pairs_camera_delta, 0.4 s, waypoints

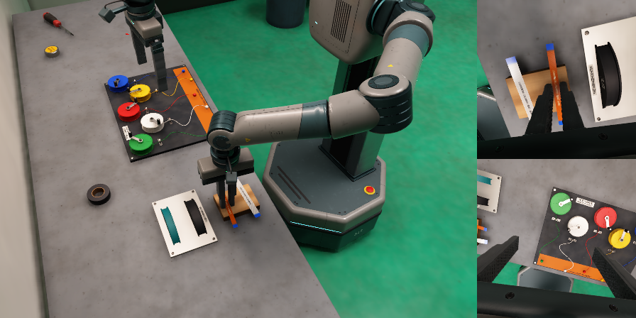R -229 -229 1127, 0 67 74, -51 -64 58, 128. L -31 112 1128, 0 68 74, -95 24 -22, 13. Camera 939, 0 -68 -74

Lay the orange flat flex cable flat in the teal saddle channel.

R: position x=+0 y=+0 z=+0 rotation rx=-0.1 ry=+0.0 rz=+0.0 | L: position x=-24 y=-21 z=-37 rotation rx=+0.2 ry=-0.4 rz=-0.2 grip=-1
